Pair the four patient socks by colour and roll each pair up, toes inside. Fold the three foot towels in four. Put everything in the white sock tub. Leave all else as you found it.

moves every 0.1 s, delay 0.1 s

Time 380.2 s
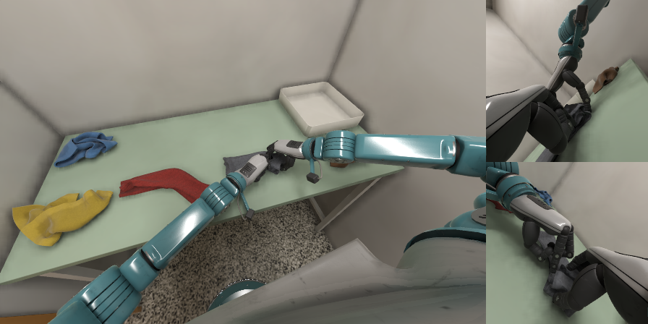C552 R528619338484598513426479563033t515523625i521571625m504571625e617555289 L520619334546571554454571447000t522456580i517453624m506456575e437599243 E478552

R499500501501500501500t500505500i500496500m500495500e499498502
R498500501501500501500t500505500i500496500m500495500
R498500501501500501500t500505500i500496500m500495500
R499500501501500501500t500505500i500495500m500495500
R499500502501500502500t500505500i500495500m500495500
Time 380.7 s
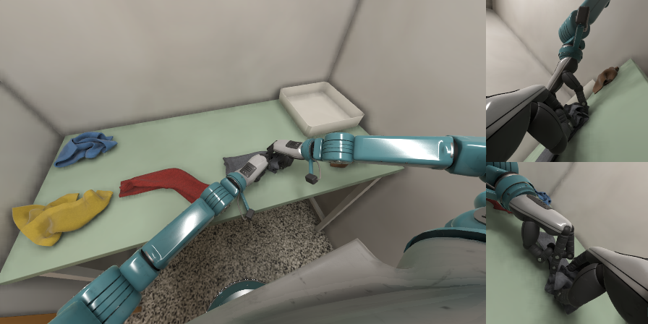C552 R527620339482597515426477563019t515530625i521565625m504563625e617555289 L520619334546571554454571446000t522456580i517453624m506456575e437599243 E478552

R499500502501500502500t500506500i500495500m500495500
R498500501502500501500t500506500i500495500m500495500
Rt500506499i500495500m500494500
R499501501501500501500t500507499i500494500m500494500
R499501501t500505499i500493499m500493499
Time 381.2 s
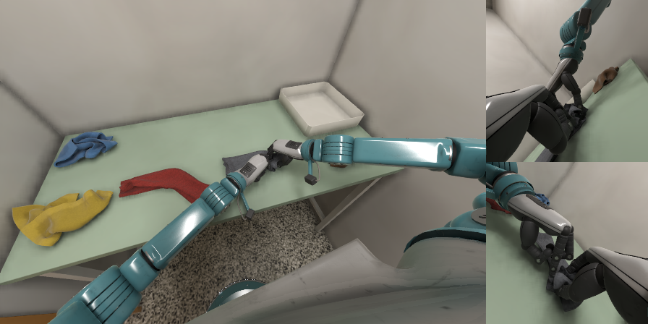C552 R526619340480596517427473563007t516535625i521558626m504556626e617555289 L520619334546571554454571447000t522456580i517453624m506456575e437599243 E478552

Rt500503499i500492499m500492499
Ri500492499m500494499
R500500500t500512497i499494498m501495497
Rt501521494i499491496m501494496
Rt502528491i498487494m501492495
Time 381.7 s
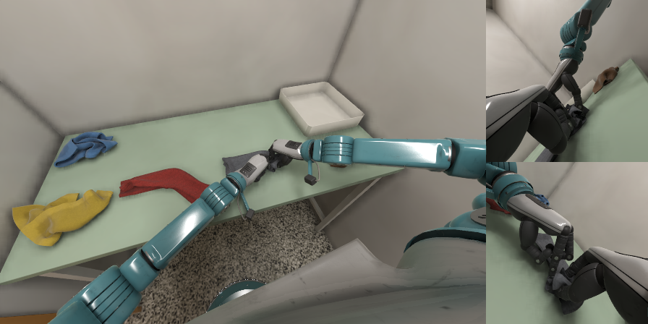C552 R526619340479596518427472562005t515533626i522553626m504552627e617556289 L520619334546571554454571447000t522456580i517453624m506456575e437599243 E478552

Rt502527490i499485493m501490495
Rm501490495
Rt502526490
Ri497486494
hold
L500499500499500500500
L499495499
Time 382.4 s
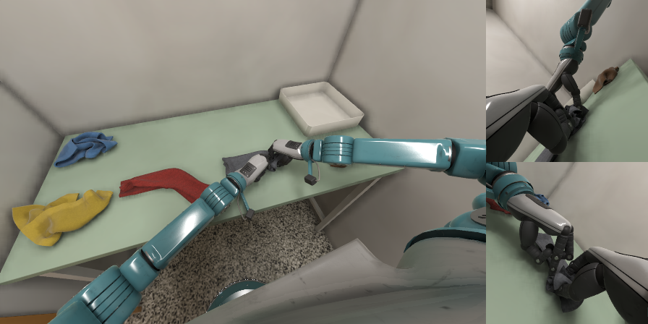C552 R526619340479596518427473562003t516535626i523554626m504553627e617556289 L520619334546571554454571447000t522456580i517453624m506456575e437599243 E478552

L497490498498500501500
L494486497497499502500
L492483494496498503500
L487483491494496504500
L483484488494493504500
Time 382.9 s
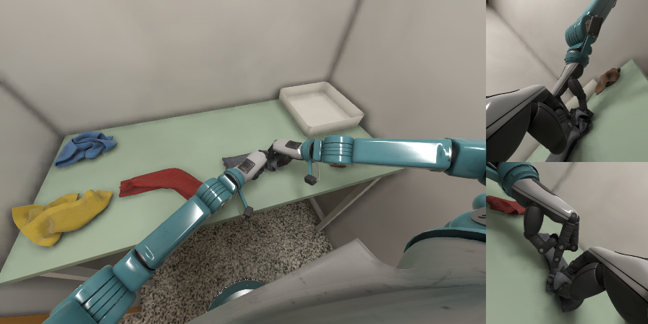C552 R526619340479596518427473562003t515535626i523554626m504553627e617556289 L517614332543574551453567443000t522456580i517453624m506456575e435599243 E478552

L479488485494490504500
L478491485494489504500
L481495488495490504500
L486498491497492503500
L493500495
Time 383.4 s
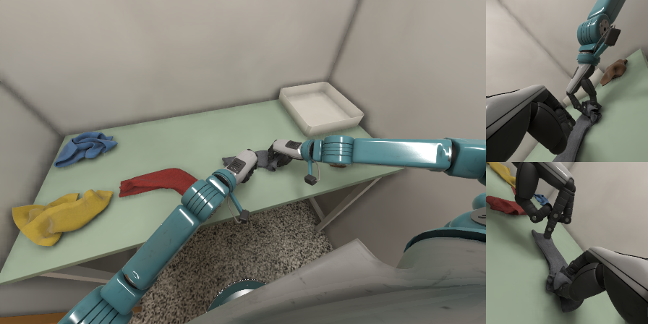C552 R526619340479596518427473562003t515535626i523554626m504553627e617556289 L507608325530582549459557429000t521456580i517453624m506456575e434604234 E478552

hold
hold
hold
hold
R499500501499500499500
R499499501497499497500
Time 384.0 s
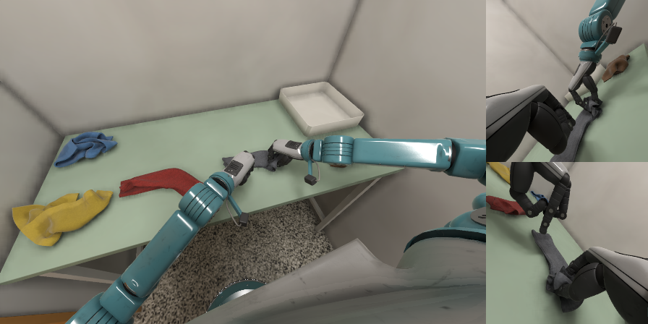C552 R526619340479596518427473562003t515535626i523554626m504553627e617556289 L505608324527583549461556427000t521456580i517453624m506456575e435605233 E478552

R498498501494499494500
R498497502493499492500
R497496502492498490500
R497496502491498489500
R496496502491497489500
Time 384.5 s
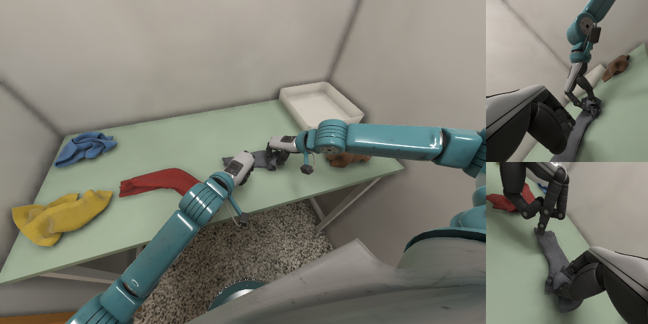C552 R525618340492600506423490563003t516535626i523554626m504553627e613555293 L505608324527583549461556427000t521456580i517453624m506456575e435605233 E478552

R496497502491497489500
R496497502491498488500
R496497502491498488500
R496497502491497488500
R496498502492497489500
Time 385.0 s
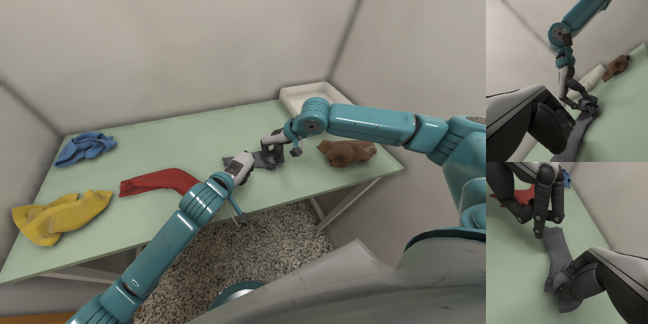C552 R524617341513599490421517558003t516535626i523553626m504553627e604558302 L505608324527583549461556427000t521456580i517453624m506456575e435605233 E478552

R496499502492497489500
R496499502492497488500
R495499503492497488500
R495499503493497488500
R496500502493497488500
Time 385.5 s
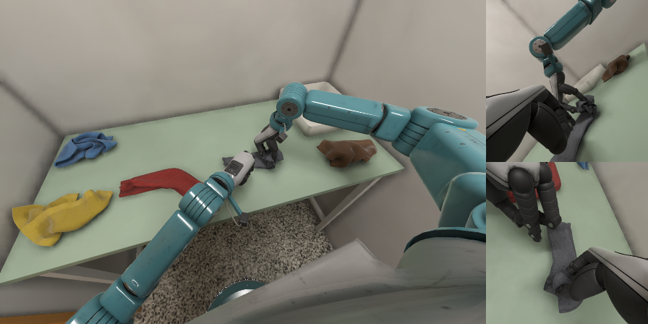C552 R523616341534591477424541550003t516535626i522553626m504553626e592559310 L505608324527583549461556427000t521456580i517453624m506456575e435605233 E478552

R496500502493497487500
R495500502493497487500
R494500502493497488500
R495501502493496488500
R495501502493496488500
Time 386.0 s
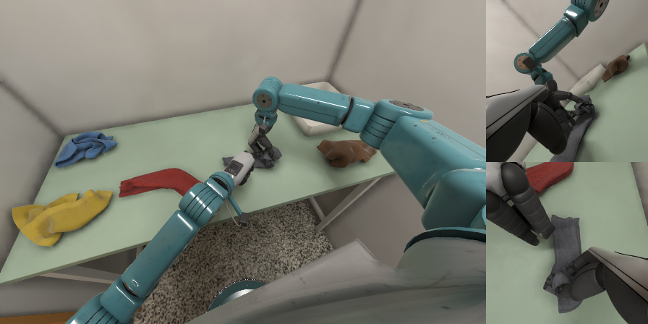C552 R521615342555577469433563539003t516535626i522553626m504552626e577559317 L505608324527583549461556427000t521456580i517453624m506456575e435605232 E478552

R495501502493496487500
R495500502494496488500
R495501502494496489500
R496501502495497490500
R497501501496497491500
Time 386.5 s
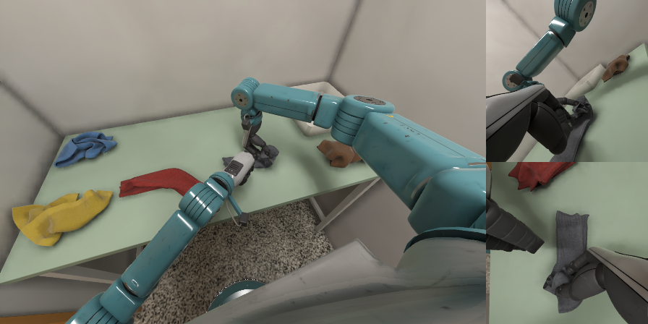C552 R519615343572560465446580526002t516535626i522553626m504552626e561559320 L505608324527583549461556427000t521456580i517453624m506456575e435605233 E478552

R497500501498498494500
R498500500499499497500
R500500500
hold
hold
hold
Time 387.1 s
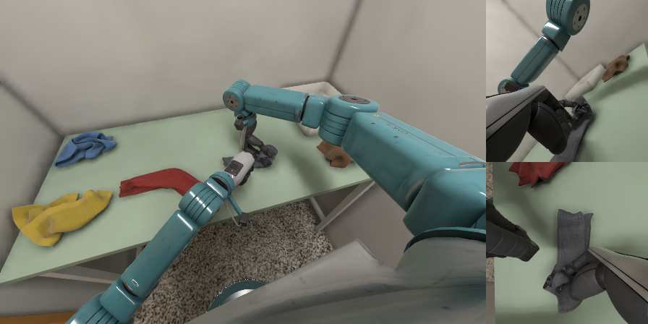C552 R519615343577553465452585522002t516535626i522553626m504552626e554558320 L505608324527583549461556427000t521456580i517453624m506456575e435605233 E478552

hold
R499500500500499500500 L502498503501499499500
R499501501 L504496506502498499500
R498501501500499501500 L506495510504498498500
R498500501500498501500 L508495513505497497500e511499503
R498500500500498501500 L509497514506496497500e510498505
R497501501500498501500 L509497514506497497500e509498505
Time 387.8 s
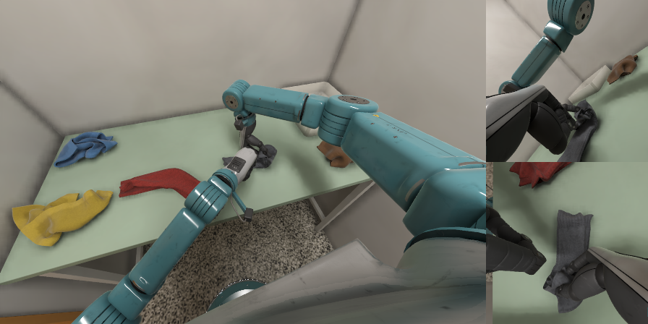C552 R518615343577554467451584521002t516535626i522553626m504552626e553558320 L507606328528580554465560429000t521456580i517453624m506456575e439605233 E478552

R497501501500498501500 L507500514506497498500e510499503
R497500501501498501500 L506503513505497498500e511500502
R498500501501498501500 L505510510504497498500e509501500
R498500501500498501500 L504513508504497498500e508501499
R498500500 L503513506e506500498
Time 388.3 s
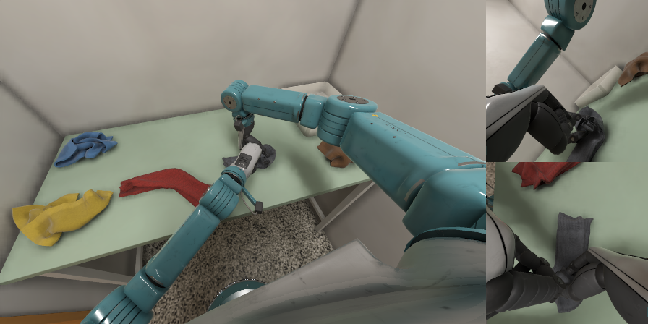C552 R517615344578555470448583520002t516535626i522553626m504552626e553558320 L511607335527573563471568433000t521456580i517453624m506456575e444604235 E478552

R498500500500499501500 L502510503502499500500e504500499
L501506501
hold
hold
hold
